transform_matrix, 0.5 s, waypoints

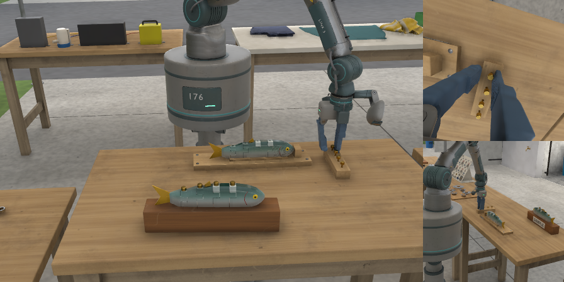R 405 460 40, 0 -1 -100, -15 99 0, 25. Base. Camera 1603 261 631, -89 -14 -44, -14 99 -2
matrix: -0.989 -0.146 -0.004 0.405 -0.146 0.989 -0.005 0.460 0.005 -0.005 -1.000 0.040; gripper: 0.025
base: 0.000 0.000 0.000

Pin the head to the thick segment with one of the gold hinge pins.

matrix: -0.990 -0.139 -0.003 0.405 -0.139 0.990 -0.002 0.460 0.004 -0.002 -1.000 0.038; gripper: 0.006
